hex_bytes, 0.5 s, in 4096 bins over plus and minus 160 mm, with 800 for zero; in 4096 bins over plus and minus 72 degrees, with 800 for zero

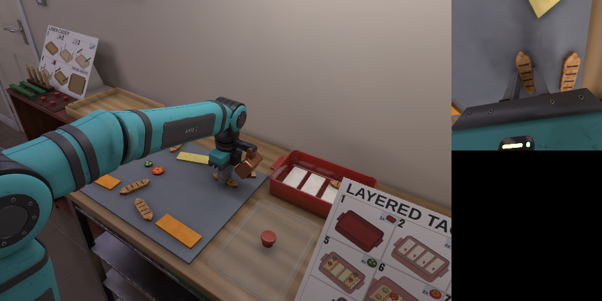R 18 598 708, 0 100 0, 58 0 81, 26. Camera 620, 2 57 82, 100 -3 0

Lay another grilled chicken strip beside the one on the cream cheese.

75384D4C6800800800CA0
